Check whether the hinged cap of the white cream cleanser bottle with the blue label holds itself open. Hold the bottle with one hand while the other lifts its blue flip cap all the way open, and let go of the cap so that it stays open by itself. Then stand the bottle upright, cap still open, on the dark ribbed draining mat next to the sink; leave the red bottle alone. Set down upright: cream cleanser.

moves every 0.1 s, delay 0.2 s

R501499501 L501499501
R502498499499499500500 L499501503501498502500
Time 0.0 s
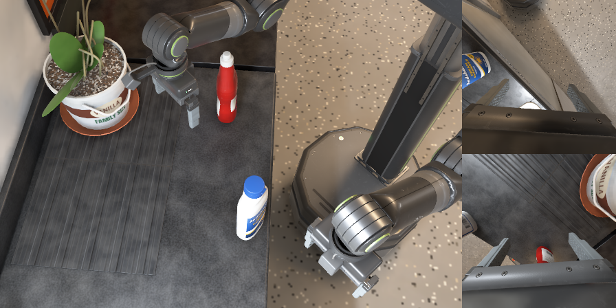C560 R468716404500600500436500576110e515688455 L544716314500600500564500423110e602688352

R503497495496497501500 L495504507503496505500
R504497492495495501500 L493507510506493507500
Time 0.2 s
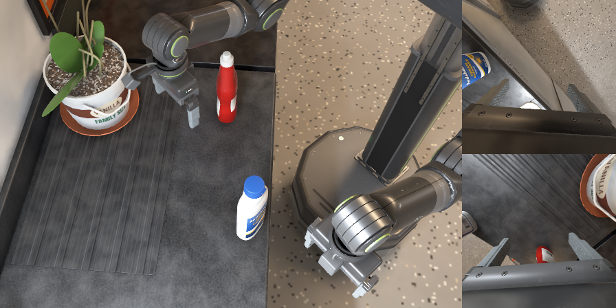C560 R468716404500600500435500576110e515688455 L544716315499600501565501424110e602688352

R505497491495494501500 L491508511508490509497
R505495489493494502500 L490509512510489509500
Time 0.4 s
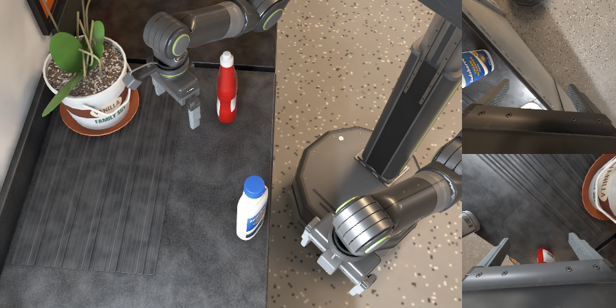C560 R469715402499600496432503574110e515688455 L542718317494600505569508428110e603689352

R506494487492493502500 L491508512511488509488
R507494486491492502500 L492505512511487508500
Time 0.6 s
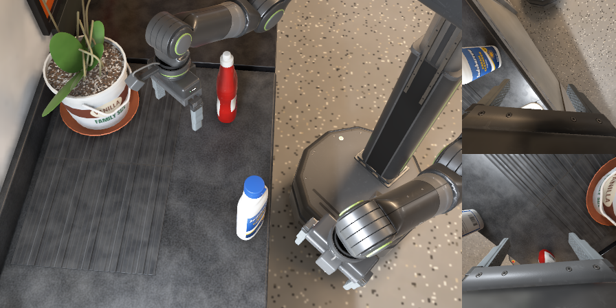C560 R470714399498600491429505570110e516689455 L539720319487598511574518435107e605690352

R508494486491492503500 L493504511511487507488
R508493486490492503500 L494503511512487506500
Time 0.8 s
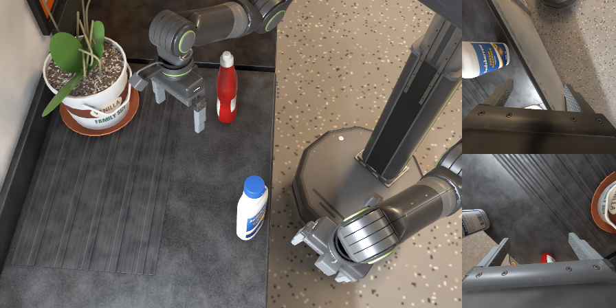C560 R471713396497599484425508565110e517690455 L537721321479596518578527444095e607692351

R508493487490492503500 L495501510512487505487
R508493487491492504500 L496500508512487504500
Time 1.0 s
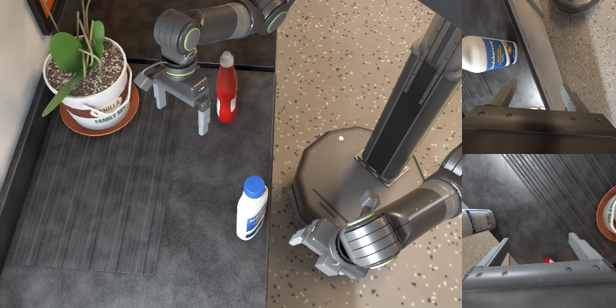C560 R473712393496597477421511560110e518691455 L536722324473593524582535455083e609693351

R509493487491493504500 L496500508513486504488
R510493487490493504500 L497500507513486503500
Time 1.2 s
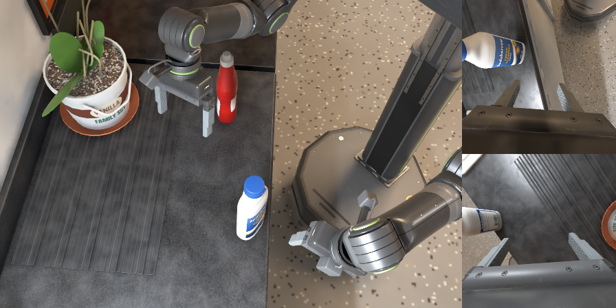C560 R474710390495595470417512554110e519693456 L535723325468590530585541467070e610693351

R510492487490493504500 L498499507513487502487
R511492487490493504500 L498498506513487502500
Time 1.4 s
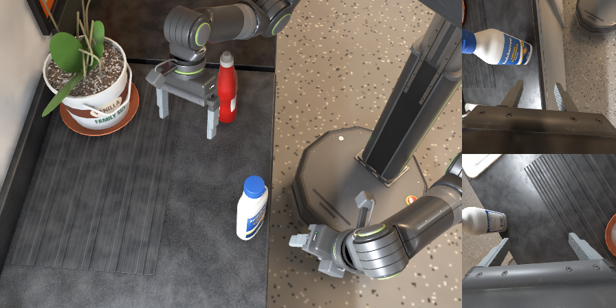C560 R476709386494593463414514549110e521694456 L534723327462586535587546481058e612694350

R511493488490494504500 L498497506513488502488
R512494489490494504500 L498496506514488502500
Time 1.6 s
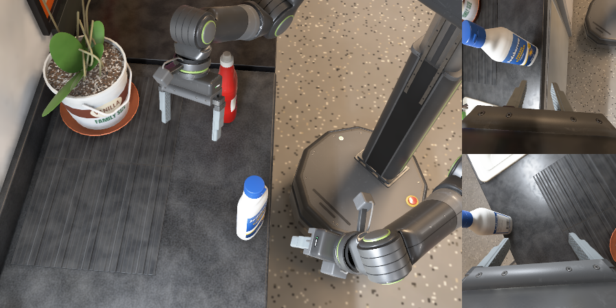C560 R478707383493589456411514543110e522696456 L533723328458582539588548495045e614695350

R513494490490494505500 L498496506514488501488
R513494490490494505500 L498496506514488501500
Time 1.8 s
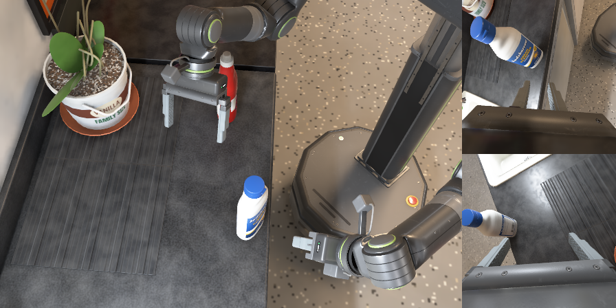C560 R480706381492586449408514538110e524698457 L532722329453577544587549508033e615695350

R513495490490494505500 L498495506514488501488
R515496490489494505500 L498495506514488500500
